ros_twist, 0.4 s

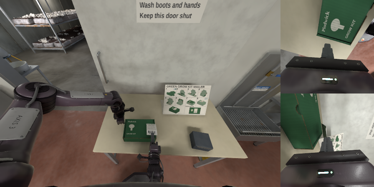R 399 -87 140, 99 -4 -14, 14 0 99, 0. L 501 138 150, 10 0 -100, -98 -16 -10, 0. Base. Head 0 45. Camera 136 0 819, 71 0 -71, 0 -100 0

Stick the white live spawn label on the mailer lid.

right_twist: {linear: {x: 0.057, y: 0.159, z: -0.004}, angular: {x: 0.00, y: 0.00, z: 0.05}}
right_gripper: {position: 0.000}
left_twist: {linear: {x: 0.000, y: 0.001, z: 0.000}, angular: {x: 0.00, y: 0.00, z: 0.00}}
left_gripper: {position: 0.000}
cmd_vel: {linear: {x: 0.000, y: 0.000}, angular: {z: 0.000}}
head: {pan: 0.00, tilt: 0.00}
